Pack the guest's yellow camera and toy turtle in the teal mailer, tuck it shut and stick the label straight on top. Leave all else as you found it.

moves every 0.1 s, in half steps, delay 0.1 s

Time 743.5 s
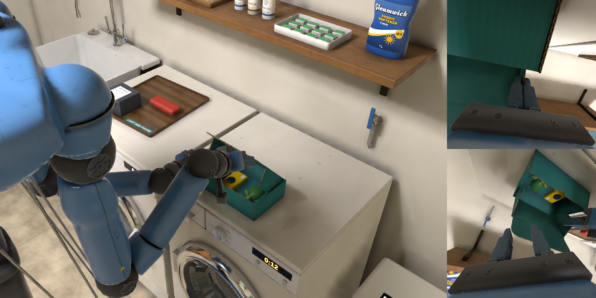C537 R512699497548556567415548521043e436711411 L491727544568509572427502569006e372710492

R478472534472478488504
R479474541471478487500 L499504502500500500500
R478476547471478487503
R480476548472480488500
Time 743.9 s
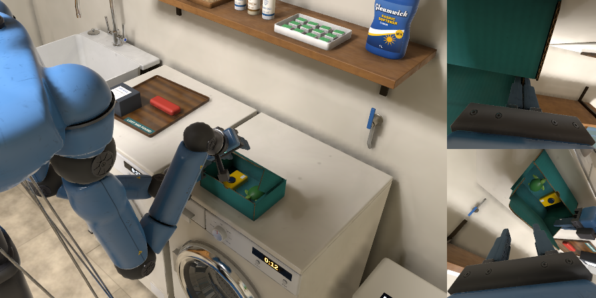C537 R507692506543567560420559492050e447708425 L491728543569505572428502569006e372710492

R479478550472480488503
R476484553472478488500
R472492560472478488500
R467506571472478488500
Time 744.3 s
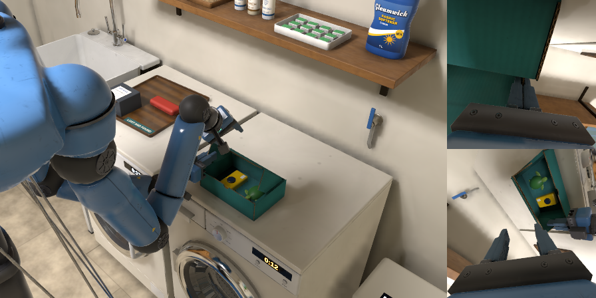C537 R503689516541574553427562470053e451704437 L491728543569505572428502569006e372710492

R462520579472478488500
R459528585472478488500
R459532578475480487500
R463534537486488493500
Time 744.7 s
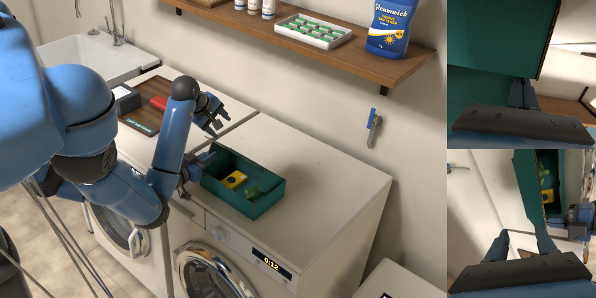C537 R495693534540581543440558446053e451699451 L491728543569505572428502569006e372710492

R470538494
R477544475500498500500
R483552476
R493558487
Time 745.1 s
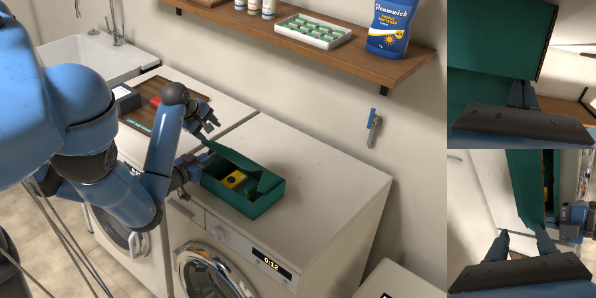C537 R488702534540582541444558441053e446700449 L490729543569505572428502569006e372710492

R501560498
R510554507 L503494504
R515544510
R513530509
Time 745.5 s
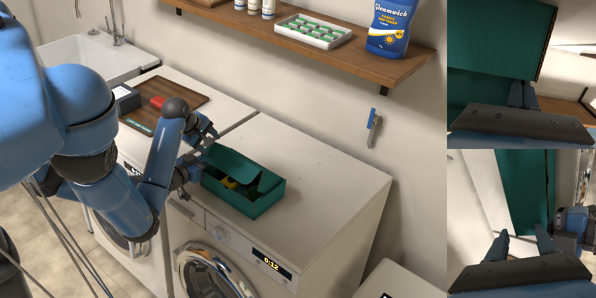C537 R489713535540582541444557441053e444703443 L490729544569505572428501569006e372710492

R509518505
R500500496
R491486487 L501496498501500498515
R488476485
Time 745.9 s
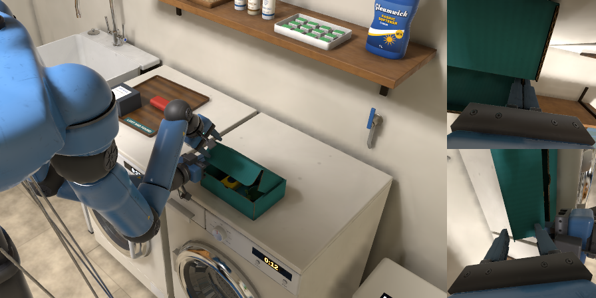C537 R489714535540582541444557440053e445703443 L491729544569505572428502569006e372710492

R490472488
R495480493
hold
hold
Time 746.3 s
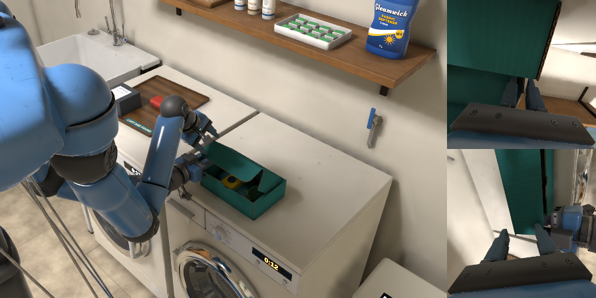C537 R487710533540582541444557441053e444703444 L491728544569505572428502569021e372710492

hold
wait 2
L471498469492508503500
L442498446486516506500
L446498475482520509500
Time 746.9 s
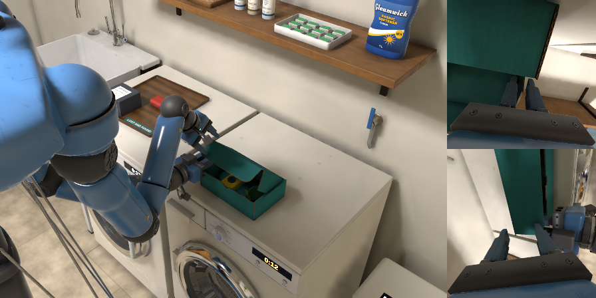C537 R488710533540582541443557441053e444703443 L489728541571507570429503571021e368711491

L464496518480520508500
L478494534484518505500
L490496533487514504500
L495496531487512504500
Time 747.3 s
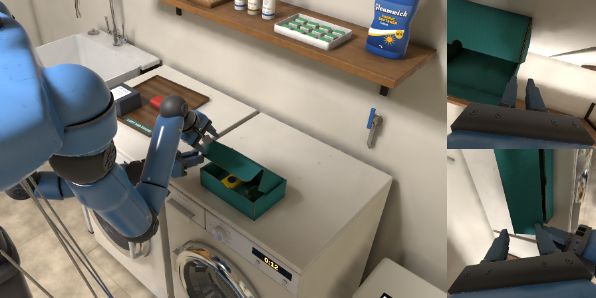C537 R487710533540582541443557441053e444703443 L479728541579520558440509579021e355710489

L495496529488512505500
L500498527488514505500
L511500528487514504500
L517500529485514504500
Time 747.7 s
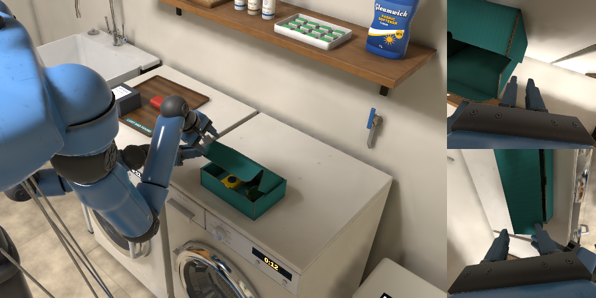C537 R488710533540582541443557441053e444703443 L479727549584529546448516584021e358710488

L523504530483518507500
L541506534480522508500
L555506537478524509500
L558506536475526510500
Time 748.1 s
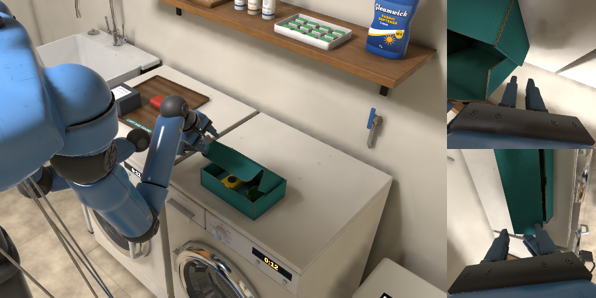C537 R488710533540582541443557441053e444703443 L484728555587537532458524587021e366711492

L558508536475526510500
L561512535476526508500
L567518532476524508500
L573526524478522509500
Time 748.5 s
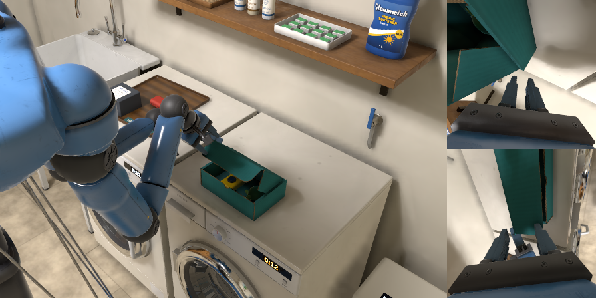C537 R488710533540582541443557441053e444703443 L500730564588547503475540588021e389705512

L569532515480520508500
L539528506488512505500
R504506502 L511522501
R509524505500502500500 L498516499
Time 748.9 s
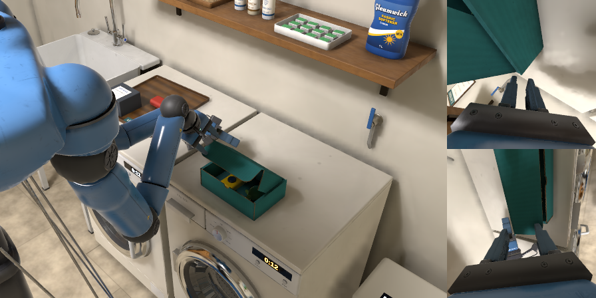C537 R488710533540582541443557441053e444703443 L511736567586550487484549586021e401697522

R514540507 L498510499
R519544512496502503500
R520540514496500504500
R517534515495500506500
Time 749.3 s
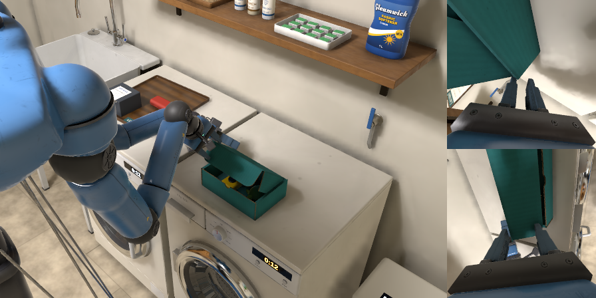C537 R490717535539583539442556441053e445703443 L511737567586550488484549586021e401697522

R515530514493500505500
R513524513493500505500
R511520510495500506500
R506512505
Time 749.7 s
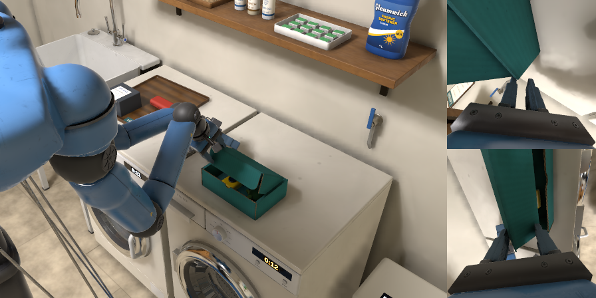C537 R493723537535587535439550438054e447701447 L511738567586550488484549585021e401697522

hold
hold
R504504502
R504512502496500503500
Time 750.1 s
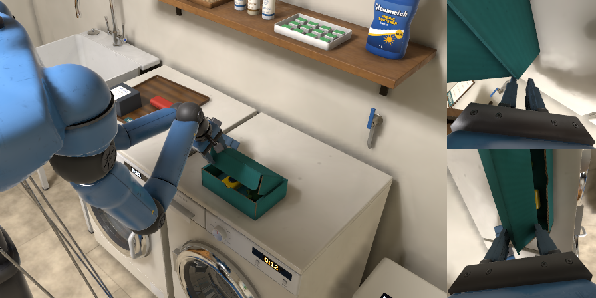C537 R494724538534588534438548438054e448701447 L511738567586550488484549586021e401697522

R505522503493500505500
R504526502491500509500
R502526501487500512500
R500526500484500514500
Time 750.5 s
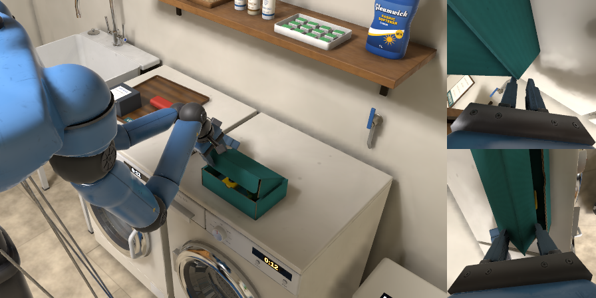C537 R494728538529591530436542435054e449700449 L511737567586550488483549586021e401697522

R500524500486500515500
R499522497490500511500
R496518496
R491502491
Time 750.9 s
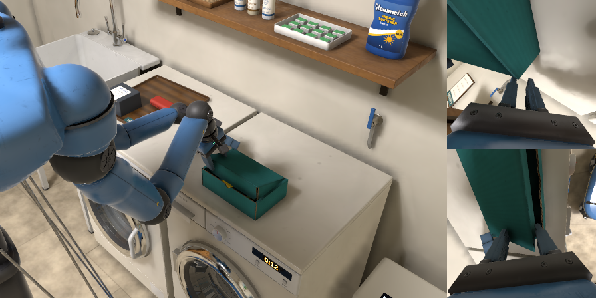C537 R493732537522595523434532432055e452697452 L511737567586550488483549586021e401697522

R484486483
R472480470
R464486464 L498504499
R473508473
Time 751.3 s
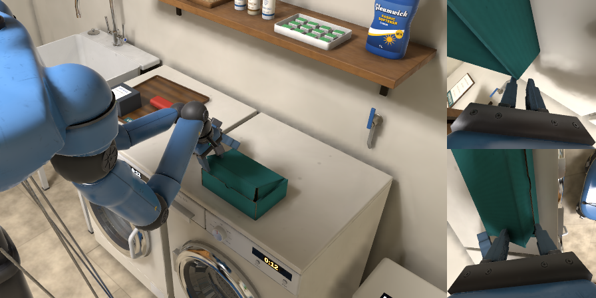C537 R489729533522595522434531432053e450699450 L511738567586550487484549585021e401697522

R485534486
R492542494
R496540498
R498536499
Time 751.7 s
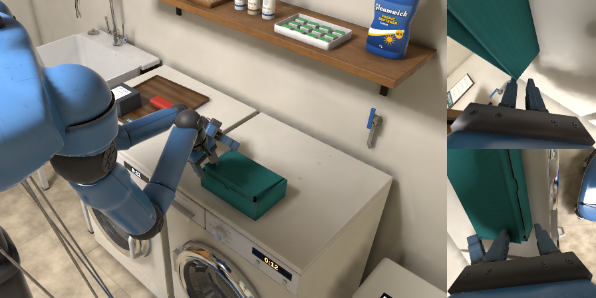C537 R486736530522595522433531432053e447702444 L511738566585551488483549586021e401697522

R498532499
R500520500
hold
hold
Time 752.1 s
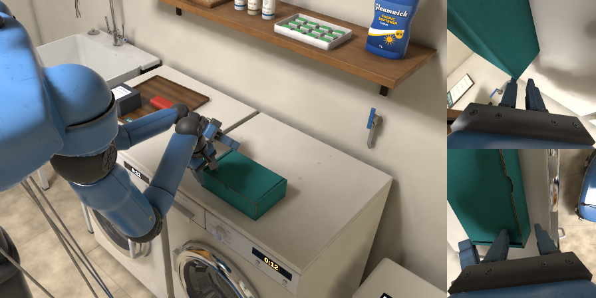C537 R486740530522595522433531432053e446703443 L511738566585550488483549586021e401697522

R503464499499502502500 L490474511
R508428497499506502497 L476450521
R522434496500518504500 L451444531495492497500
R536464491499528506494 L428452535488484492500
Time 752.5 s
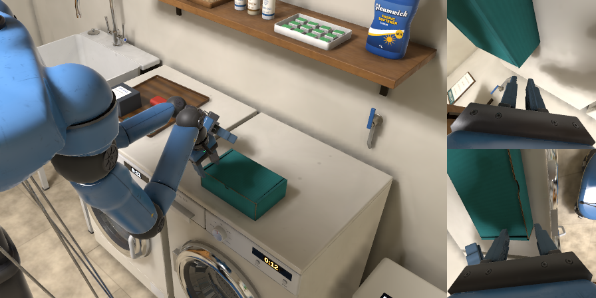C537 R488730529522595521429530437053e448701446 L505730571586550489481550584021e397699522

R544480489498534508500 L417458536486478488500
R546484489500536509497 L412462536484474487500
R546486489501536507500 L410464535482474487500
R547488488501536507497 L410466535482474487500
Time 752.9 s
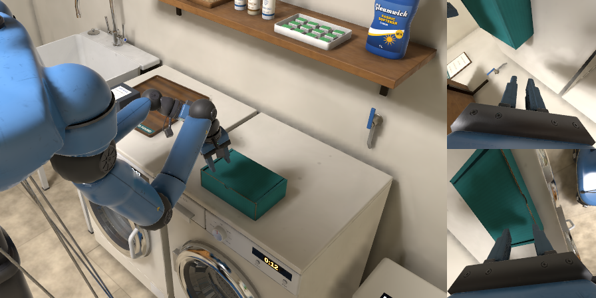C537 R498726526521597515413525458045e454698450 L486721579591541500472562573021e384705516

R547488488501536507500 L410470535482474487500
R547488488500538509497 L410474535482474487500
R546490489500538509500 L410480533482474487500
R546492489501536507500 L409486530482474487500
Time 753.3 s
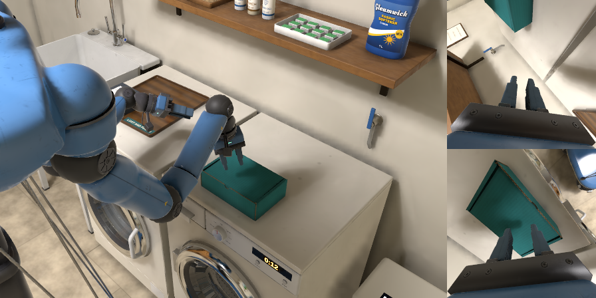C537 R507724524518598511404520481039e458695453 L469716586593534512466573560021e376708511

R546494489501536507500 L408490532483474485500
R546496489501536507496 L408494532483472485500
R544498489499536506500 L407498529482472487500
R544500489501536507500 L407500529482472487500
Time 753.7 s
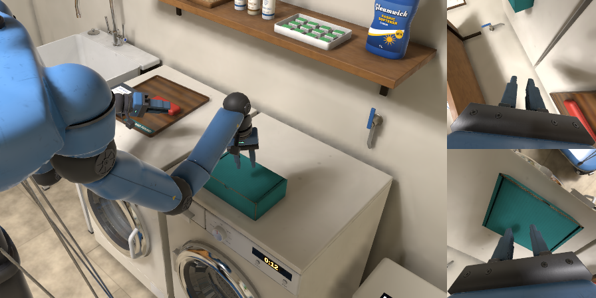C537 R518723522514599506402514512035e467690456 L445714594592526529464585539021e368710501

R546502489500536509500 L406502531482472487500
R546504489500536509500 L404502530484474487503
R546504489501536507500 L403504532484474487500
R544504489501536507496 L403508532482474487505
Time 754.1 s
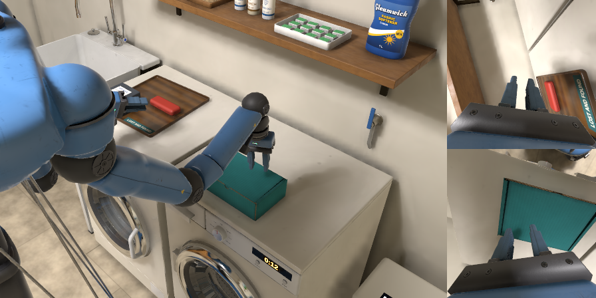C537 R527724519509600503407508536035e472686457 L427714599588522542466591523021e365710496

R546504489501536507500 L402510534481472488500
R545504491501536507495 L402512534481472488500
R543504490501536507500 L403514536484474487500
R541504489501534507500 L406514540484476487504
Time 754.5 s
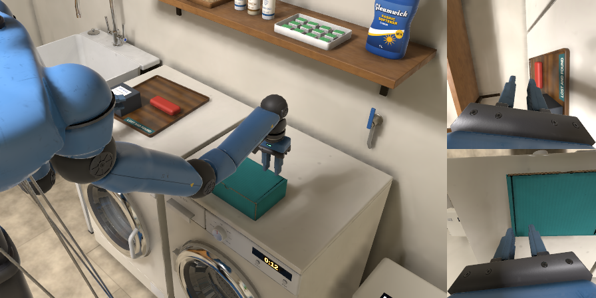C537 R537725517504600501420502560030e480680459 L405717607580521556473596503026e364711494

R525504495500520504500 L409512548485478490500
L414514555488480492500
R500498500 L423516564490484493500
R498498499500500500500 L428516571492488494500
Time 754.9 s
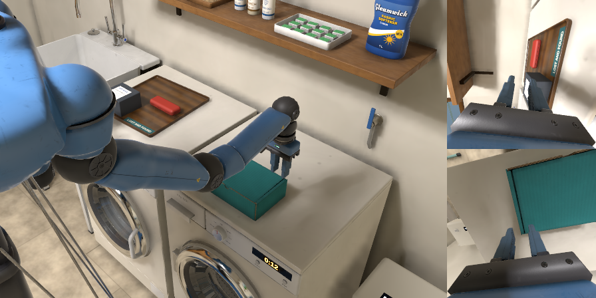C537 R542726516502600501428500570030e485676459 L384720620571521567482598488030e361710503

L431514575493488496500
L437514571495490497500
L462508544496494498500
hold
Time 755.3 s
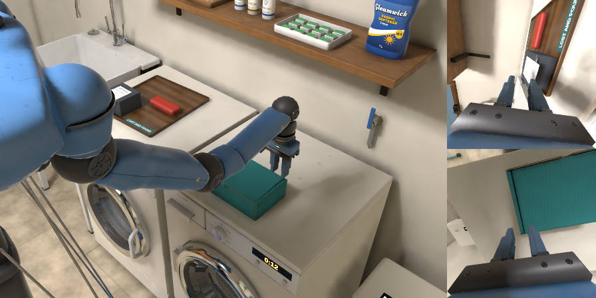C537 R541726516501600501429500570030e485676459 L371723634568522570486598483030e356707517

L498498499
hold
L501498498
hold
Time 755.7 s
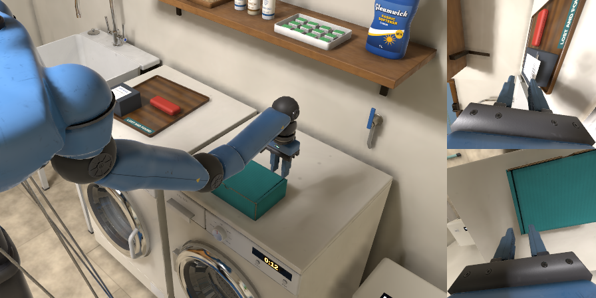C537 R542726516501600501429500570030e485676459 L371723634567522571486598483030e356707517

L506514505504500497497
L513536513511500492500
L520550519515500488500
L523550521515498488500
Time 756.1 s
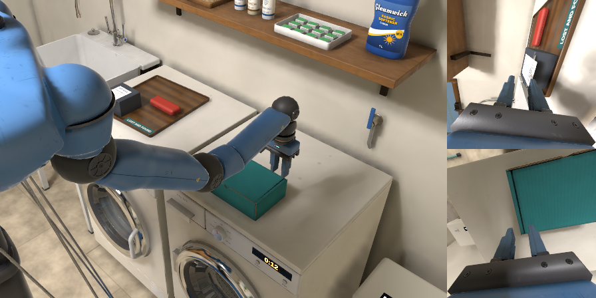C537 R541726516501600501429500570030e485676459 L373728636568515571490599488030e356706518

L523536521511498492500
L520518522504500496500
L520506522
L520502522
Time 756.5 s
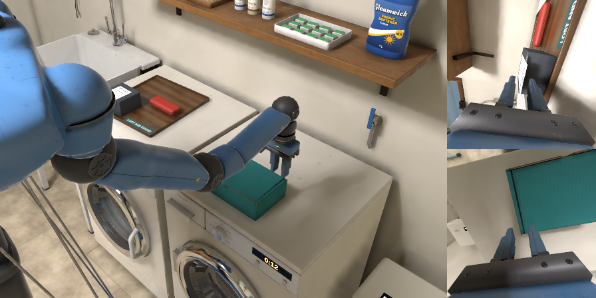C537 R541726516501600501429500570030e485676459 L378735641569506572496600495027e356704525

L516500517
hold
hold
L498500499500500500473
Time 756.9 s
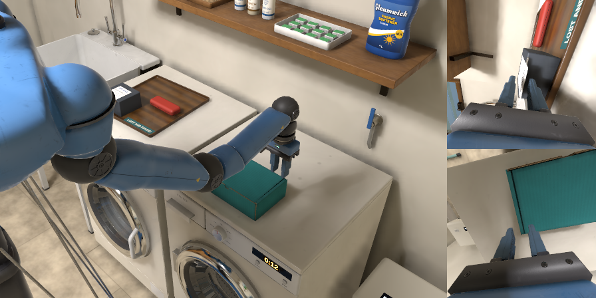C537 R541726516501600501429500570030e485676459 L381735644569507572496600495027e356702528

hold
hold
hold
hold
hold
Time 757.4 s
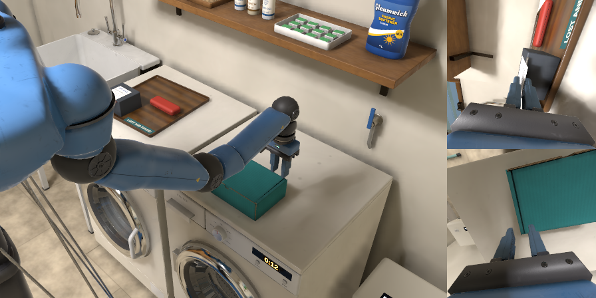C537 R541726516501600501429500570030e485676459 L381735644569507572496600495003e356702528

hold
hold
L500484500
L502466501499500502500
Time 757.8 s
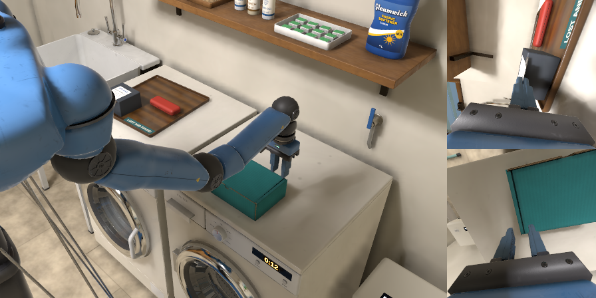C537 R541726516501600501429500570030e485676459 L381735644569507572496600495000e356702528

L500452500492498507500
L498442495488500510500
L501432489487500512500
L510434480487500513500
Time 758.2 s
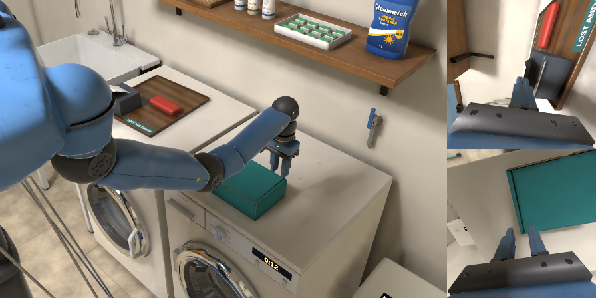C537 R541726516501600501429500570030e485676459 L381723643568515572490599489000e357704524

L535452462488500510500
L559478445493500505500
L574492434
L578496430499502502500
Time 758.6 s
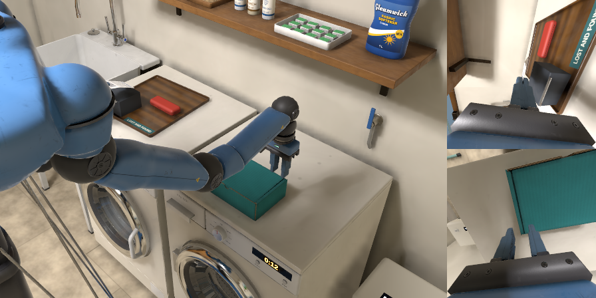C537 R541726516501600501429500570030e484676459 L390715634566525571483597482000e361707515

L579498428497502501500
L578498430497500501500
L578498430499500502500
L578498430499502502500
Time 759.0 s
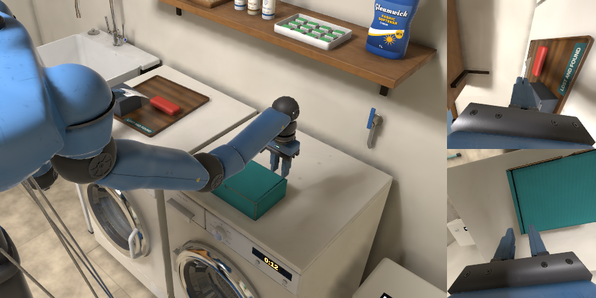C537 R541726516501600501429500570030e485676459 L407715618566527570482596480000e365710500

L578498430497502501500
L578498430
L578498430499500502500
L578498430
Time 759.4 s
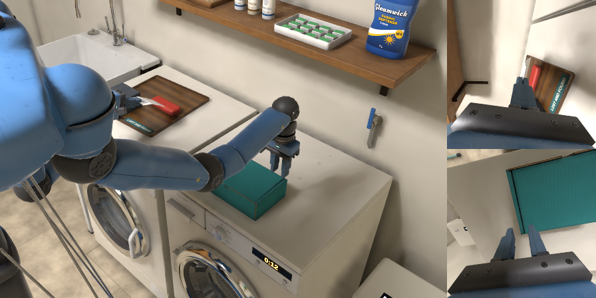C537 R542726516501600501429500570030e485676459 L424714602566529570480596479000e363711487

L578498430499502502500
L578500430497502501500
L578500430
L578500430
